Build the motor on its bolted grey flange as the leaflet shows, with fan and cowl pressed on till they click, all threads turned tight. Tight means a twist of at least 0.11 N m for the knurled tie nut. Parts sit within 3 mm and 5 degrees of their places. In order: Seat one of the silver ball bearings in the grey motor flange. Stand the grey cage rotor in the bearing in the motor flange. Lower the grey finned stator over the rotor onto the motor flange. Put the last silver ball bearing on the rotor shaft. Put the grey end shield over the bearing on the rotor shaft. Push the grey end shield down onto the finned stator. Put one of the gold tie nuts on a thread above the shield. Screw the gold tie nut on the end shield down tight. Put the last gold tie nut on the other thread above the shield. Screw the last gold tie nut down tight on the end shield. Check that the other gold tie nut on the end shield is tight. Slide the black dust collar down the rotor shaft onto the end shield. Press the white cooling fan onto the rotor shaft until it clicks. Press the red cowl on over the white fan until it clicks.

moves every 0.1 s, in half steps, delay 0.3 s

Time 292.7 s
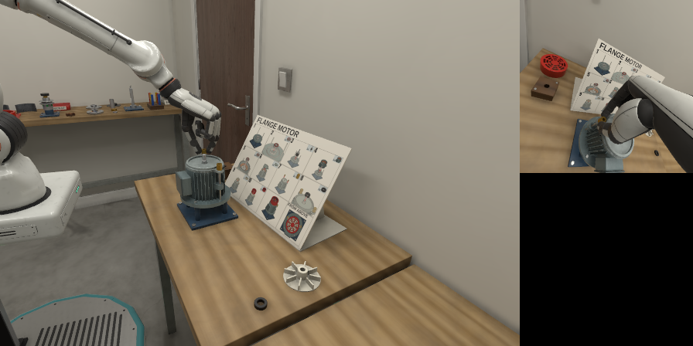C524 R457578473501600500598499518001t522550676i523582678m509562593r486558582l470558574e336469431

Rm500501499r500502499
hold
hold
Rt501505498i501495498m500499502r500499502l500500501
Rt500496500i500504500m500499504r500498503l500499503
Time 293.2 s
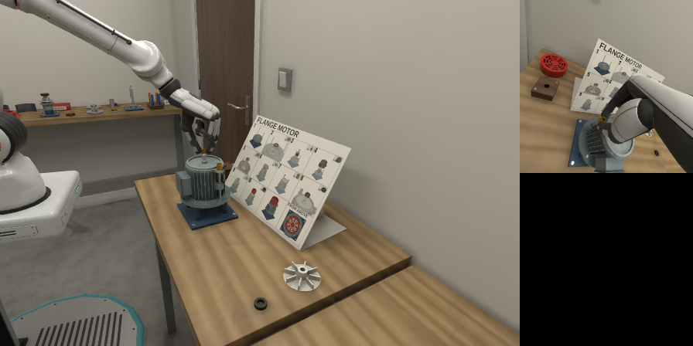C524 R457578473501600500598499518002t522550676i523582678m509564589r486561580l469559572e336469431

Rt498495500i502505500m500499504r500498504
Rt493498500i506503500m500500504r500499503l501499503
Rt488503500i511498500m500500503r500500503l501500502
Rt487507500i512494500m500500503l501500502
Rt491508500i508493500r500500502l501500502
